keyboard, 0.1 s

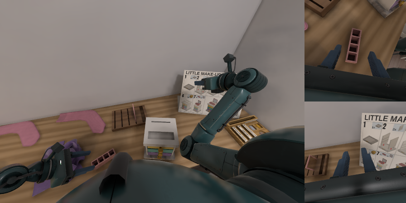R 240 284 432, -28 55 79, 94 0 33, 29. L -280 500 142, 56 72 41, 60 -1 -80, 64. Base. Head -15 44. Camera 588, 0 69 72, 100 0 0

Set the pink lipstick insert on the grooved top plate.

B 1 0 0.0
